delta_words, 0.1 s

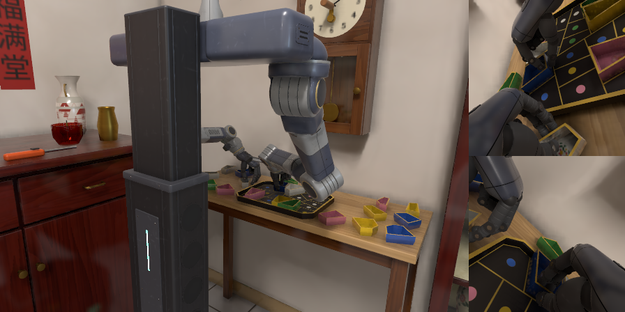R 193 422 1269, 12 96 24, 42 -26 87, 0, tips 15 40 124, 24 55 125, 7 55 125, -10 42 56, -22 42 51. L 75 428 1356, 0 100 0, -97 0 26, 9, tips 15 -35 125, 24 -59 126, 6 -59 125, -10 -40 66, -21 -40 59. Base. Camera 452, 0 22 97, 100 -1 0

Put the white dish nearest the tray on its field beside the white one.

R right 0 tipaway 0t500498500i500502500m500501500r500499500l500500500 L right 0 tipaway 0 close 9t500495500i500507500m500505500l500500500 B500500500
